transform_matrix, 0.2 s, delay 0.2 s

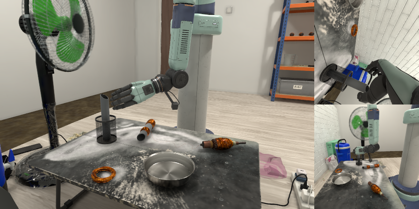R 243 -452 424, -59 -70 -39, 77 -64 0, 65, tips 15 7 124, 21 87 126, 4 87 125, -12 88 122, -28 90 109. Camera 989 -577 622, -91 33 -26, 34 94 1
matrix: 0.254 0.766 -0.591 0.243 0.302 -0.643 -0.703 -0.452 -0.919 0.000 -0.395 0.424; gripper: 0.065; thumb: 0.015 0.007 0.124; index: 0.021 0.087 0.126; middle: 0.004 0.087 0.125; ring: -0.012 0.088 0.122; little: -0.028 0.090 0.109

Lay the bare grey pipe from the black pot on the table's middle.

matrix: 0.249 0.768 -0.590 0.239 0.303 -0.641 -0.706 -0.458 -0.920 -0.003 -0.392 0.421; gripper: 0.056; thumb: 0.015 0.012 0.124; index: 0.021 0.083 0.126; middle: 0.004 0.082 0.125; ring: -0.012 0.083 0.122; little: -0.028 0.085 0.109
